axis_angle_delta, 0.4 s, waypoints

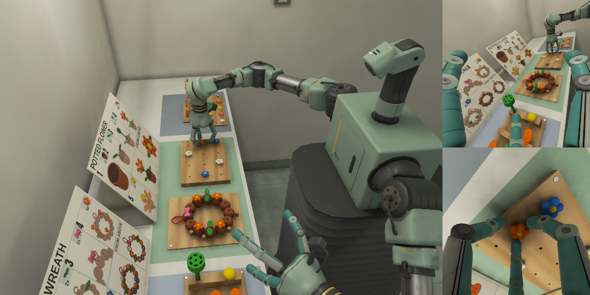R 510 -389 38, 0 0 -100, -31 95 0, 39, tips 0 -27 147, 24 13 147, -24 14 147. L 407 290 294, 52 -85 -7, -82 -52 23, 142, tips 0 82 147, 71 -41 147, -71 -41 147. Base. Camera 515 683 871, -6 -77 -63, -100 9 -1

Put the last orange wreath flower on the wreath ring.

right position: 0.0 0.1 -0.2; rotation: -0.11 -0.95 0.29 0.1; gripper: 3.9; thumb: 0.0 0.0 0.0; index: -0.1 0.0 0.0; middle: 0.0 0.0 0.1
left position: 0.0 0.0 0.0; rotation: 0.18 -0.98 0.00 0.1
base: 0.0 0.0 0.0
